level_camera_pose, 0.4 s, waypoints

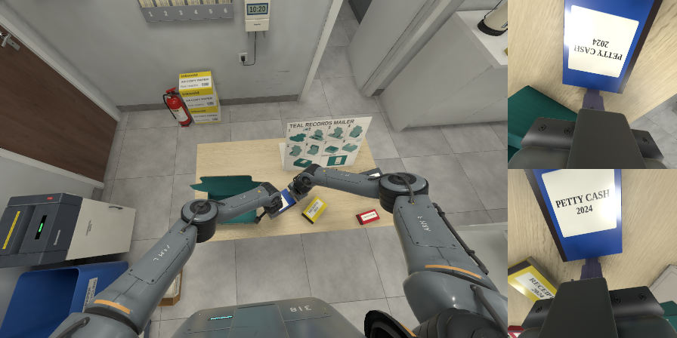R 221 930 206, 1 100 0, -53 0 85, 0. L 78 931 117, -1 100 0, 53 0 -85, 0. Base. Camera 1745, 0 93 36, 100 0 0
R555733302501600500447500585000 L519733279499600500553500415000 B500500500

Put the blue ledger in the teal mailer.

R554718299500600500453500589001 L520718281500600500547500412000
